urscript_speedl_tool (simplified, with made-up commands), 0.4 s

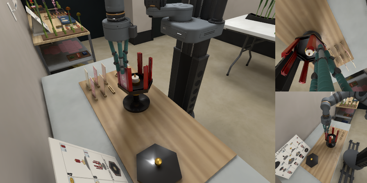R -79 337 569, 0 100 0, -75 0 -66, 20. Base. Camera 594, -2 63 77, 100 3 0

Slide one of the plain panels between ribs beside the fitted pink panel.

speedl(in_tool([-0.066, 0.010, -0.100, 0.00, 0.00, 0.04]), a=5)
rq_move(201)
set_base([0.000, 0.000, 0.000])
